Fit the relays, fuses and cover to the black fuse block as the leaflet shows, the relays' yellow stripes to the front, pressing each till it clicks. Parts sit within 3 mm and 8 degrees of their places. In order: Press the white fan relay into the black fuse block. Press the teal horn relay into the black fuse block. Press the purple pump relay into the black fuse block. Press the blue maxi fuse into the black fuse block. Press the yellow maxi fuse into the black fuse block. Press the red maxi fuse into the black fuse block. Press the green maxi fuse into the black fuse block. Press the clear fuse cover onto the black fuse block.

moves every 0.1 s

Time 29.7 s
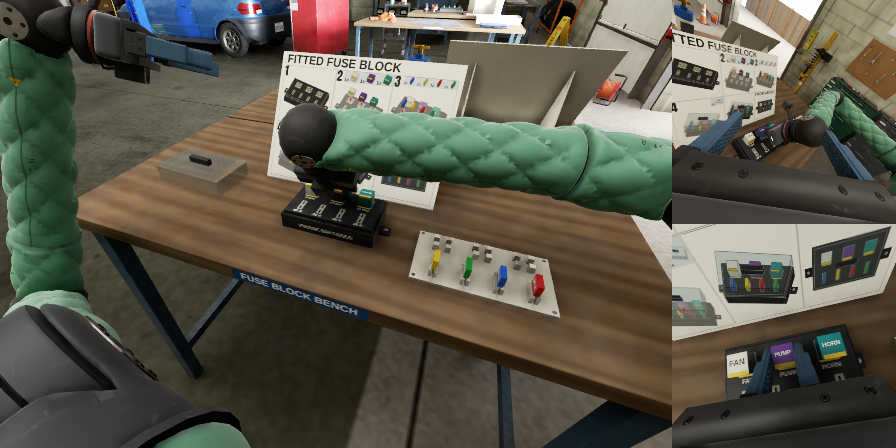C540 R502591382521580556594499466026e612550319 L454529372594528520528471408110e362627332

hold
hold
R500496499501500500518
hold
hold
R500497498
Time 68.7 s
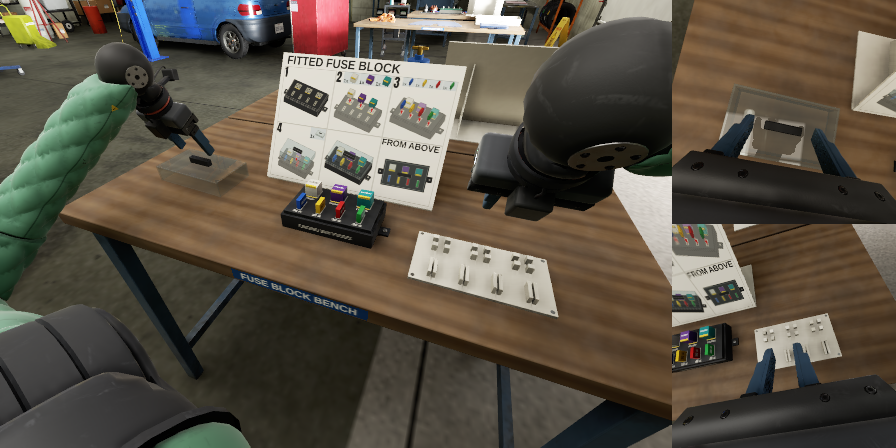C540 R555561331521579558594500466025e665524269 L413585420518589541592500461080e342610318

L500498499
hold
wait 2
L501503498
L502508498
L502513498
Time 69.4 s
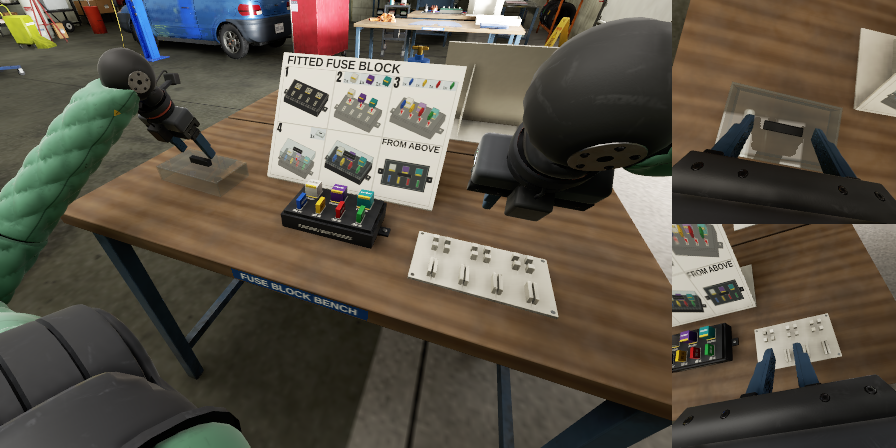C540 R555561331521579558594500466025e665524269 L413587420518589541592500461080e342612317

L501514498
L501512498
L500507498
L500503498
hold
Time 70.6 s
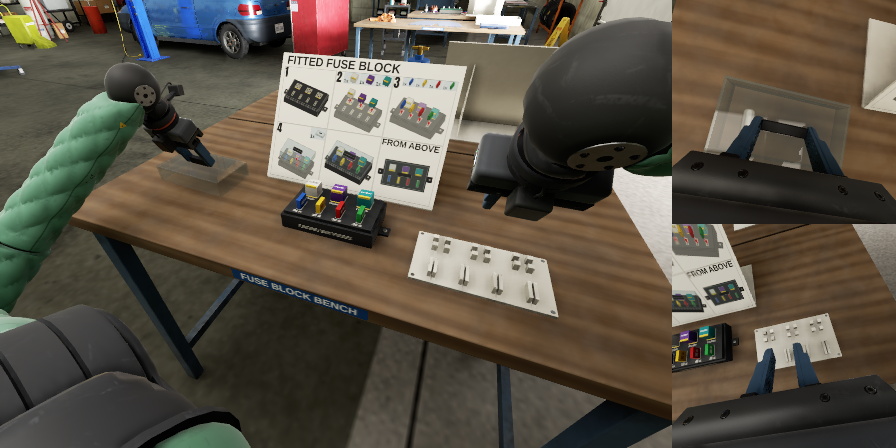C540 R555561331521579558594500466025e665524269 L414593420518589541592500461059e342615314

L500498498500500500490
hold
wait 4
L500487499
L501476499
L503467498
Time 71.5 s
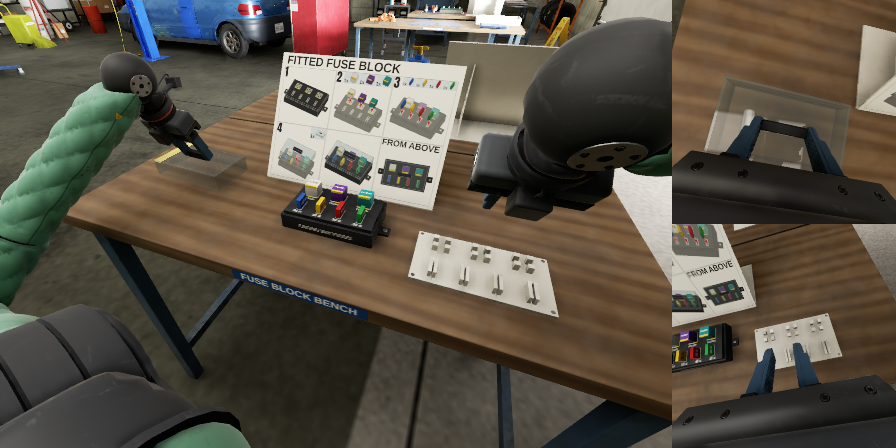C540 R555561331521579558594500466025e665524269 L414587420518589541592500461059e342613316

L507464495
L515463490
L526463484
L537471478501499500500
L545480475
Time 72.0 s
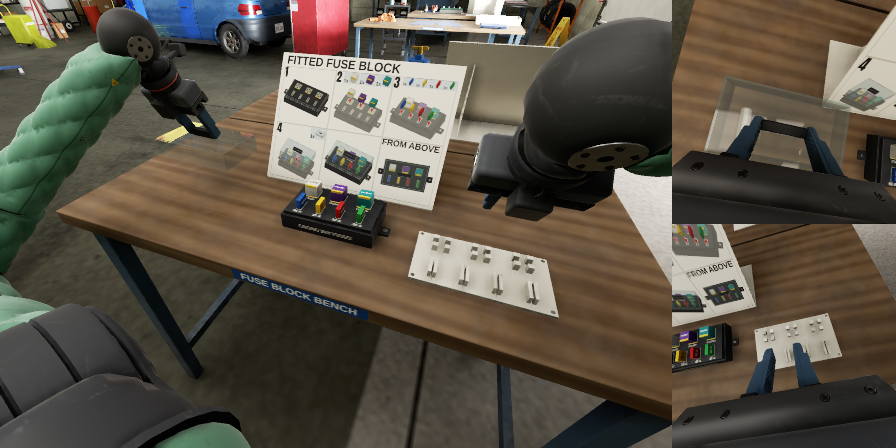C540 R555561331521579558594500466025e665524269 L426571413517589542592500462059e341600325

L550489472500499500500e498465516
L550494472e497462515
L550497471e498460515
L551498471500500499500
L552498471500499499500
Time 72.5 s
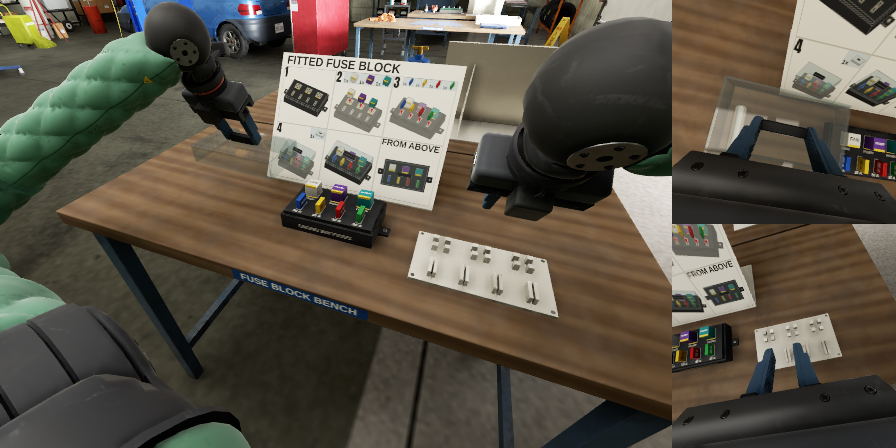C540 R555561331521579558594500466025e665524269 L453570399516589542593500463059e340581333

L551499471
L551498471
L551498471500500500500
L550498472500499500500e522410519
L550498472
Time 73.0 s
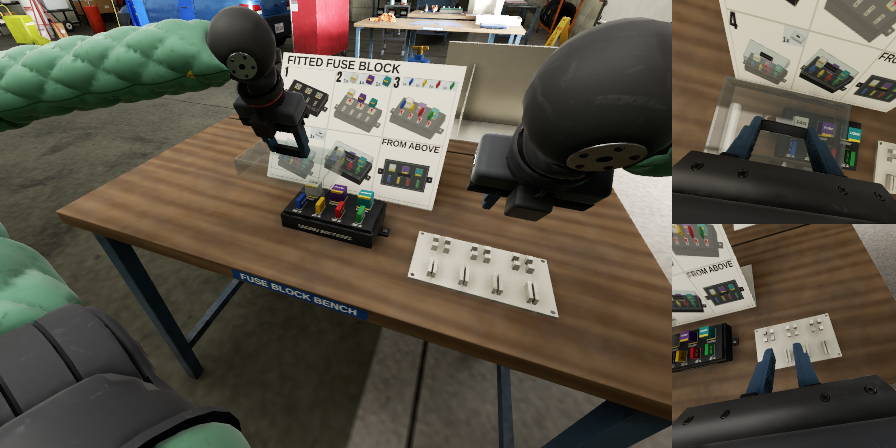C540 R555561331521579558594500466025e664524269 L479570386515589543594501465059e346540343

L550499472
L549501472500500499500
L539511478
L526521485e531474517
L512522493
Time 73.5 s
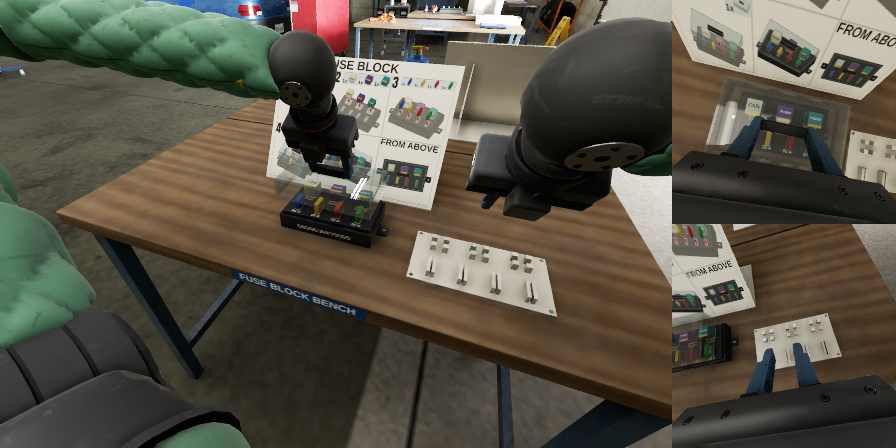C540 R554561331521579558594500466025e663524269 L498576376515589543594501465059e364508352

L504517496
L500508498
L500501498500500500500
hold
hold
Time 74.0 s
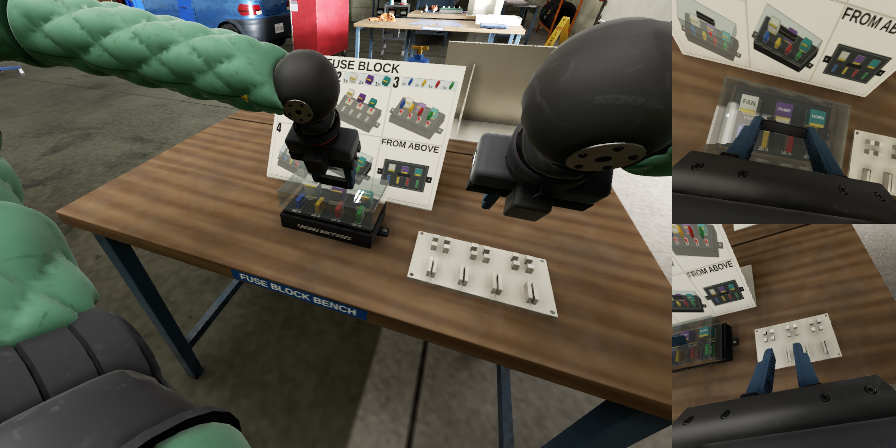C540 R555561331521579558594500466025e664524269 L498580375516589542594500465059e366508353

L501501500500499500500
L500504501
L500506500
L500506499
L500504498
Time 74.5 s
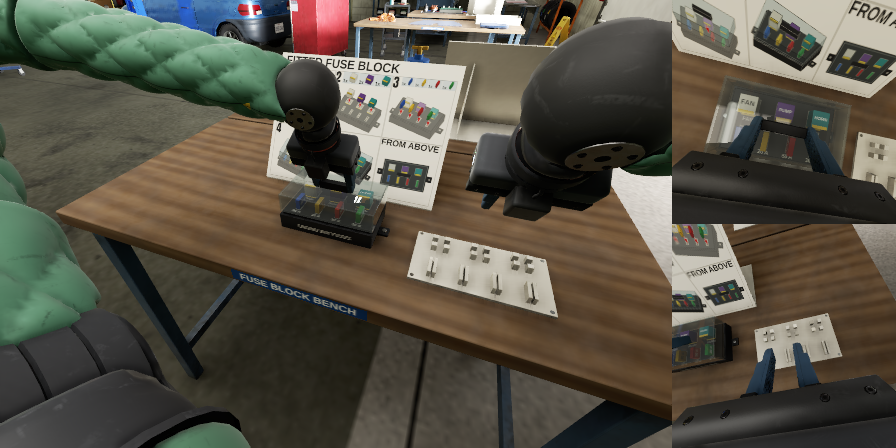C540 R554561331521579558594500466025e664524269 L498583376515589542594500466059e367509354

hold
L501499498
hold
hold
hold
L500500499
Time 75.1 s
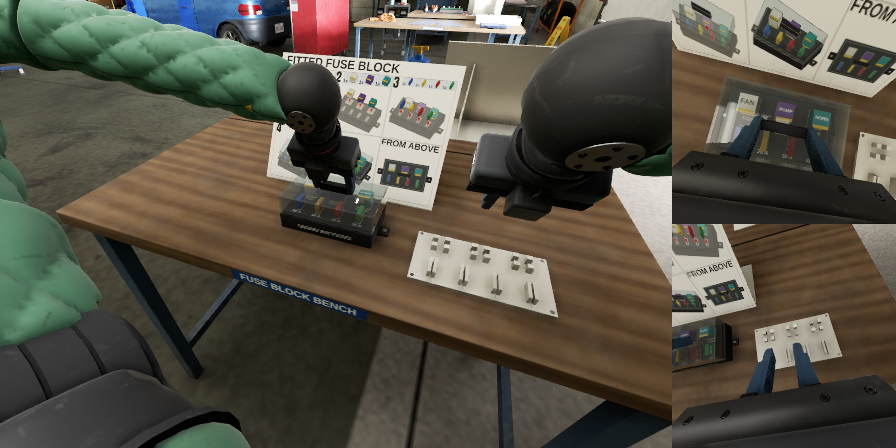C540 R555561331521579558594500466025e664524269 L498583376515589542594500466059e367508354

L500503499
L501507499
L501510498
L501511499
L501509499
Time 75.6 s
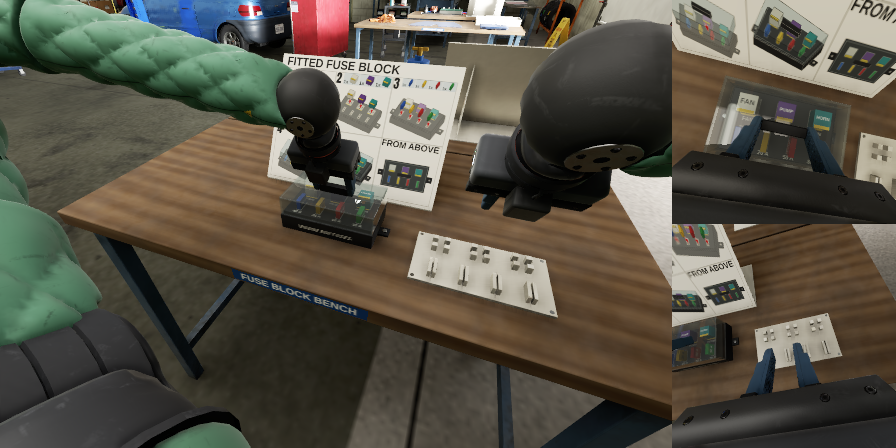C540 R555561331521579558594500466025e664524270 L498584377515589544594500466059e367509355

L501503499
L501496499
L501495498
hold
hold
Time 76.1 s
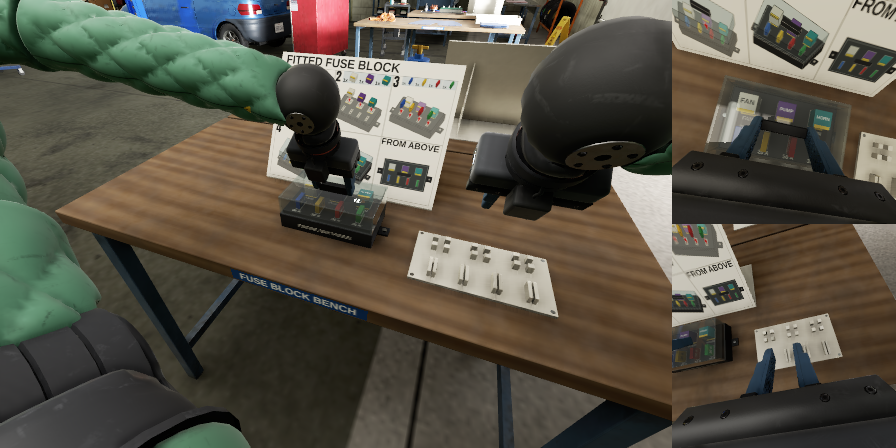C540 R555561331521579558594500466025e664524269 L498584376515589542594500466059e367508354

hold
L502495499500500500521
hold
hold
hold
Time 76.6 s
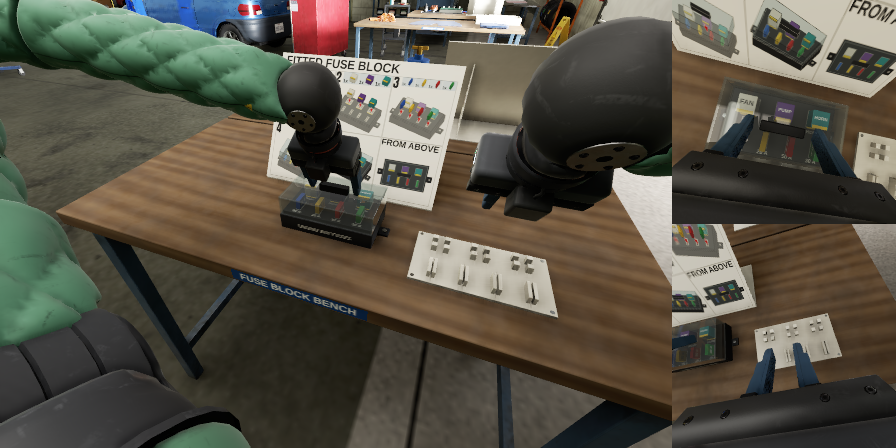C540 R555561331521579558594500466025e664524269 L499583376515589542594500466080e367508354

R500499499
hold
hold
hold
hold
L500484498
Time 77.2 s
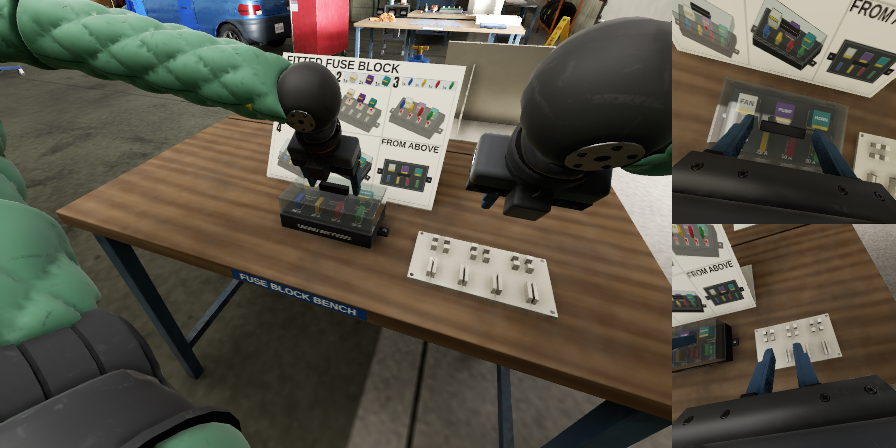C540 R554561331521579558594500466025e664524269 L498583376515589542594500466080e367508354

L499469499501500500500e497496495
L497461502503500499500e492499492
L492460506505500498500e487505490
L484458515507499497500e478517488
L477460522509499497500
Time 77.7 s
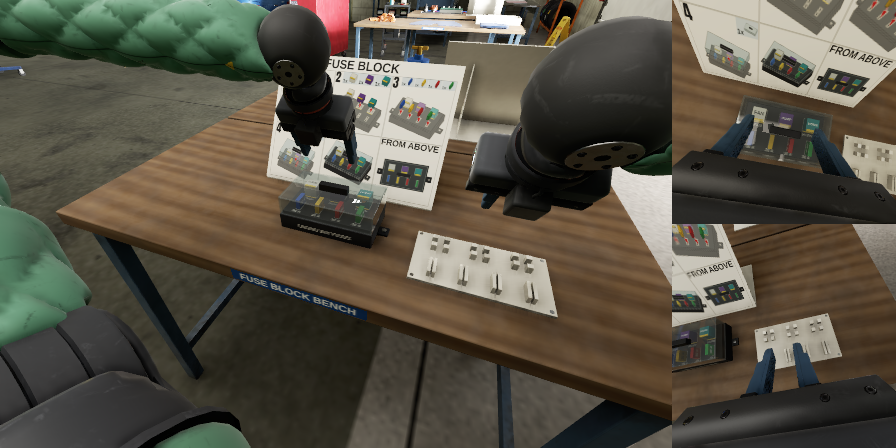C540 R554561331521579558594500466025e664523269 L496567378517587546594500466080e360511349

L473465525509500497500
L474472523508500497500
L481480517506500498500
L488488510504500499500
L496494503
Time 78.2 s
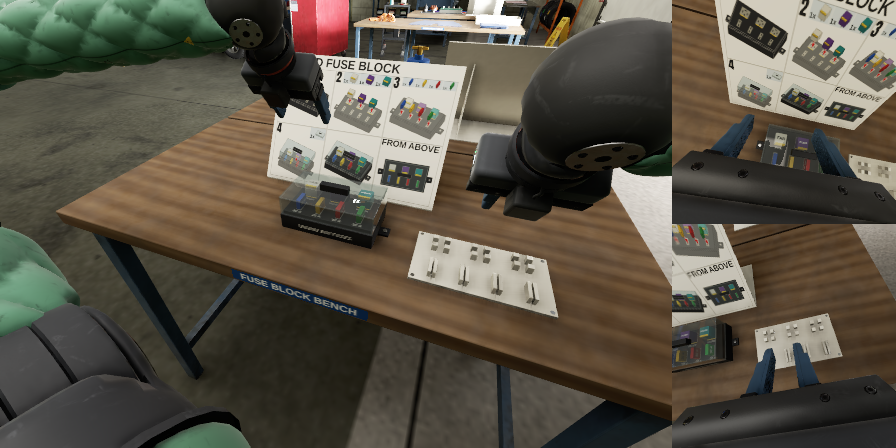C540 R555561331521579558594500466025e665524269 L484553390521579557594499466080e349528343

L499497500
hold
hold
hold
hold
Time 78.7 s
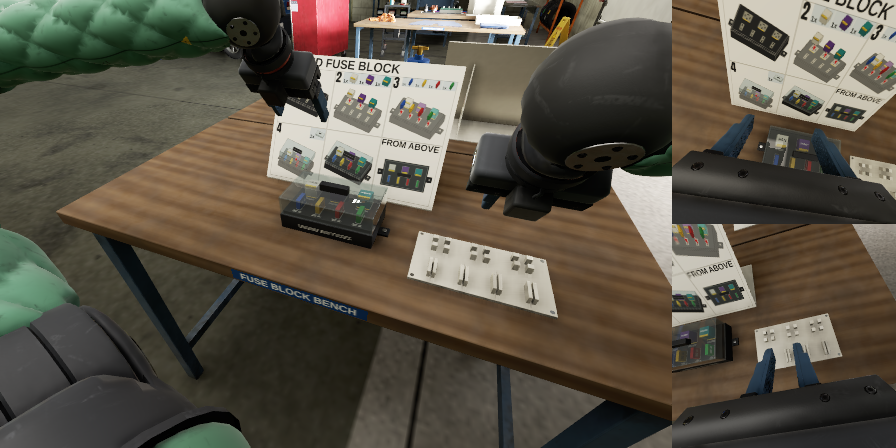C540 R555561331521579558594500466025e664524269 L483553390521579558594500466080e349528343

hold
hold
hold
hold
hold
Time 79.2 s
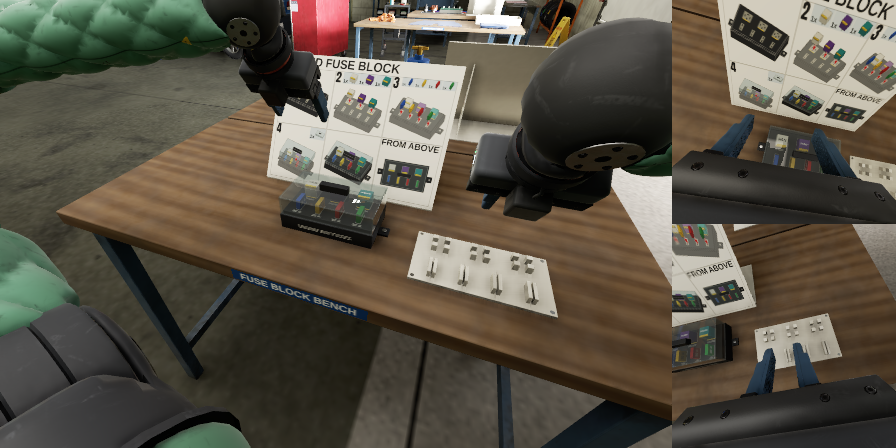C540 R555561331521579558594500466025e664524269 L483553390521579558594500466080e349528343

hold
hold
hold
hold
hold
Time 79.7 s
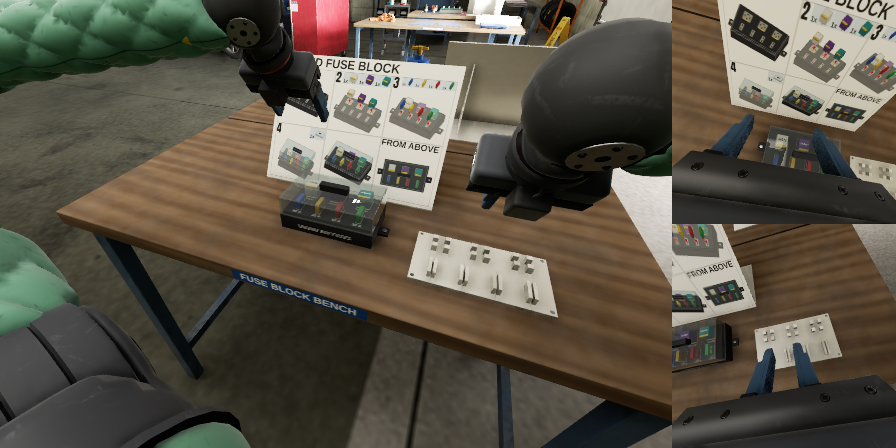C540 R555561331521579558594500466025e664524269 L483553390521579558594500466080e349528343

done
